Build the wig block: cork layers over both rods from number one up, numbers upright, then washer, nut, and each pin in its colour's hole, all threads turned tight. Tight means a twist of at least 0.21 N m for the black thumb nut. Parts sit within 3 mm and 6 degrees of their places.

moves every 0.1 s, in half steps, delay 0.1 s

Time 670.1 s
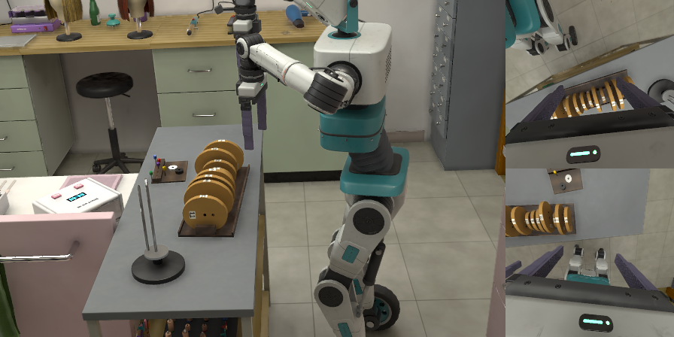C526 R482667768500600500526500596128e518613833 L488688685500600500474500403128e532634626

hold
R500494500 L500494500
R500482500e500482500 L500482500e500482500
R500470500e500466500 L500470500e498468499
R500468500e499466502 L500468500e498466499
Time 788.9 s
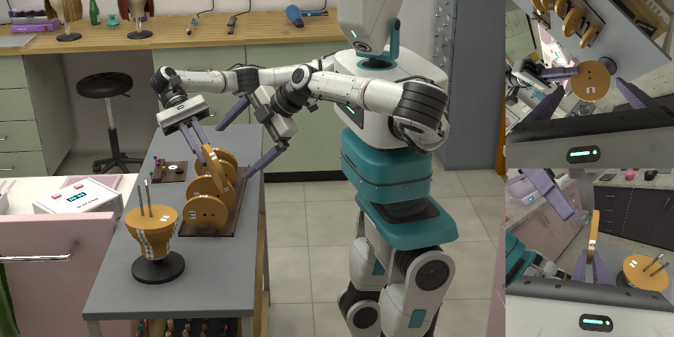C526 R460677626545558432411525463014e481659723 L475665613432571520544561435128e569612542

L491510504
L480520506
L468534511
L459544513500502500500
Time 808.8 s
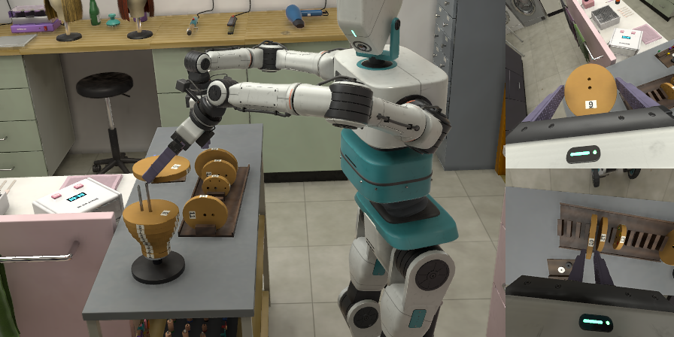C526 R447709722500600500492500400020e500657774 L431671611435573518529502596125e538616558

R500536500 L461512495497500501500
R500530500 L483518497
R500522500 L495522497
R500512500499500502480 L500520500
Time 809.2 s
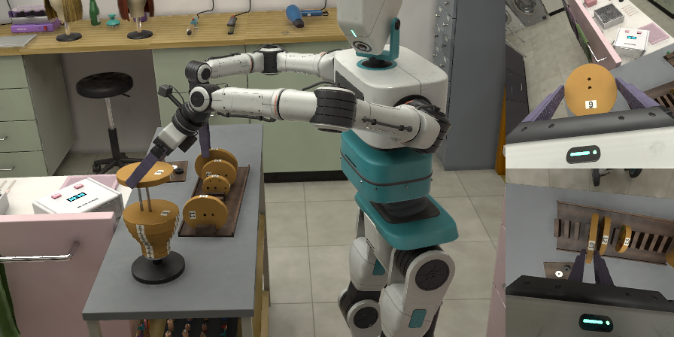C526 R447717722500600500492500400020e500660774 L420675610435574517529504596125e531620563

L502514501
L500508500
R500500500
hold
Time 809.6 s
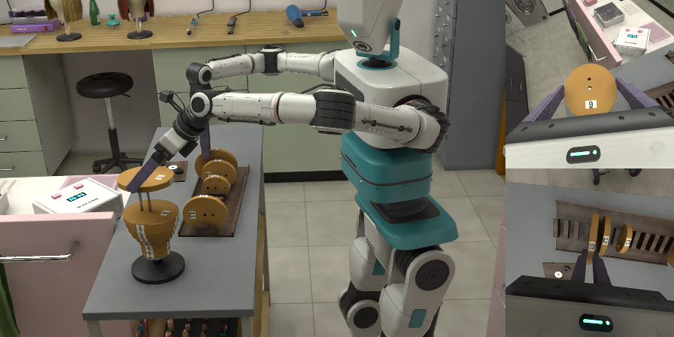C526 R447718722500600500492500400014e501660774 L421678610435574517529504596125e531621563

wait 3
L500506500
L500512500
L500524500e499500502
L500534500502500501500
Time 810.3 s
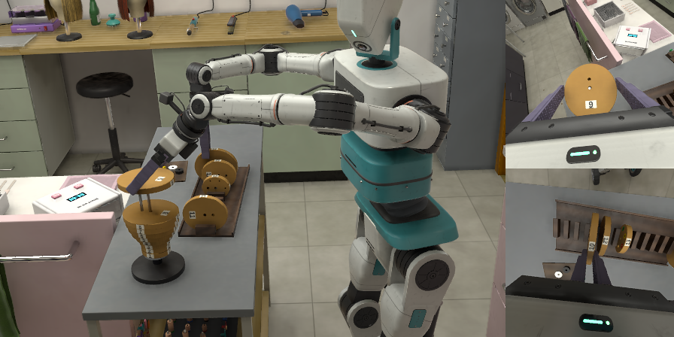C526 R447718722500600500492500400014e501660775 L420679610435574517529504596125e530622563

L500542500505500503500
R500498500 L501550498509500505500
R500484500 L501556498508500502500
R500464500 L503552499
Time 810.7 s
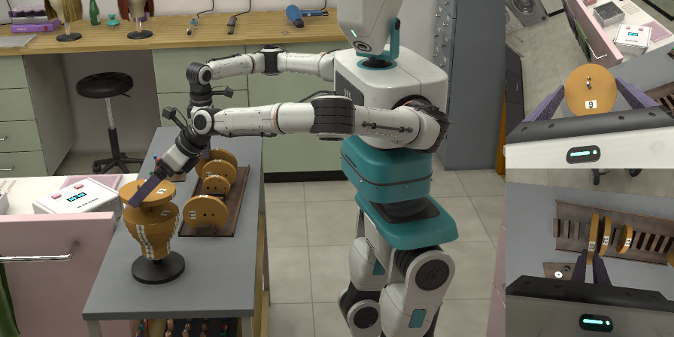C526 R447718722500600500492500400014e501660775 L420688610433572519529502596125e530625561

R500434500 L502540501
R501410498 L500526500
R501404494501502498500e483460485 L500514500
R503410488499504497500e484446483 L500506500500500500510e500502500
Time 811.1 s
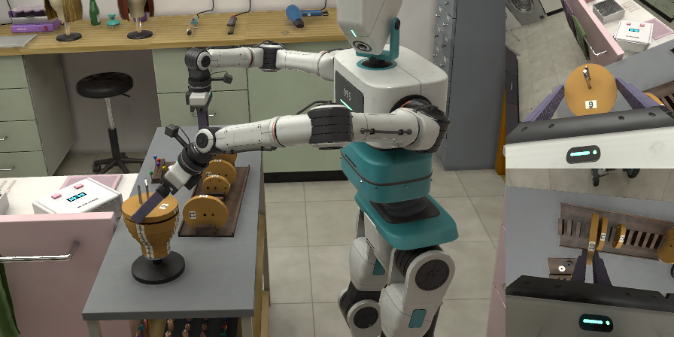C526 R447707722499600499492499400014e499656774 L421697610433571520529500596125e529629561

R504424474495510492500e485444479 Le501496503
R506440459492516490500e482450472
R508458441490520487500e479462466
R509468428486524484500e476476462 L503498499
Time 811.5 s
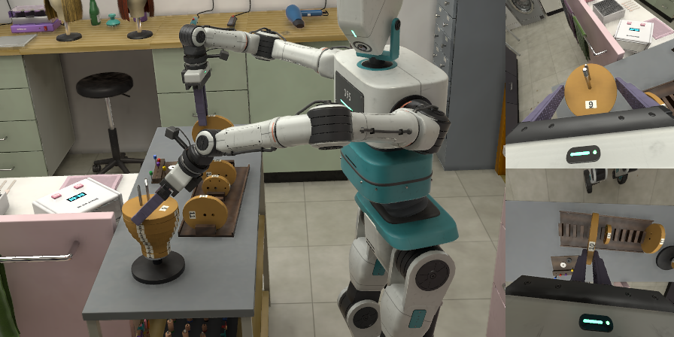C526 R448687716504600496484497401014e496645769 L421698610433571520529500596125e529628561

R509474424484528483500e476488462 L512488496
R509474424484528483500e478492463 L527472491
R510474422484528483500 L549452485499502502500
R510476422487528483500 L566436484496504502500
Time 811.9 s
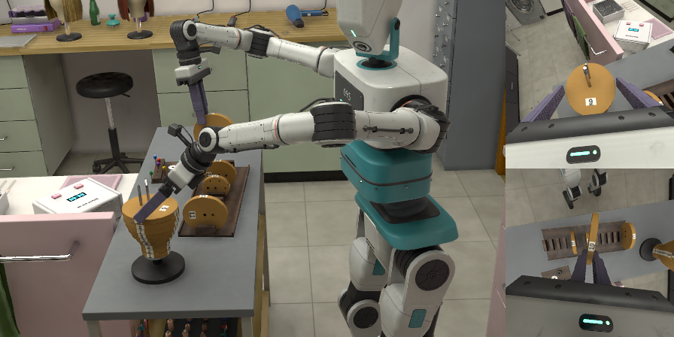C526 R450681700515597484464490407014e491641760 L424695609433571520529500596128e531626559

R510478422488526481500 L577436489493508503500
R510480422486526480500 L582442496491512504500
R510484422486526480500 L586452506485518505500
R509488421488524481500e488500467 L589456512480524509500
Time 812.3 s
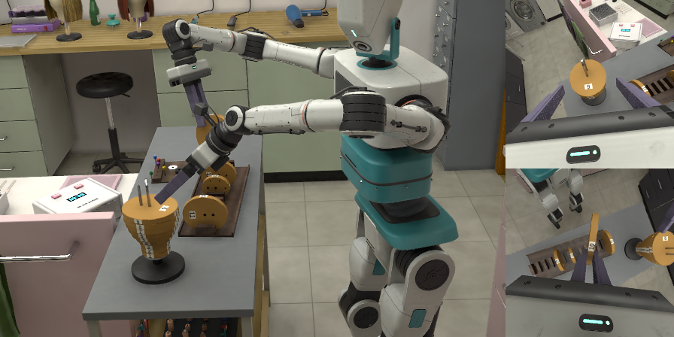C526 R453676682525592470443489418014e487641751 L440682606432570521534506594128e546618550

R509492421489524479500e491500469 L592460514478526510500
R510492422489524477500 L594462515478526510500e569482476
R509496424489524477500 L596460516478526510500e569486479
R508500423490524478500 L591460516478526510500e566494480
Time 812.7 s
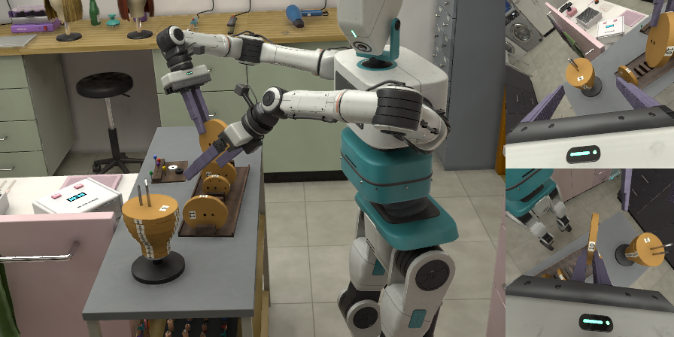C526 R455674665533584458428494431014e484641743 L460672610430568522549523584128e561614544

R509504421491522476500 L572472513481520507500
R509504421491522473500 L546482509485516505500
R507506420492522471500 L521492504477524507500
R507506420491522473500 L506498501462536512500
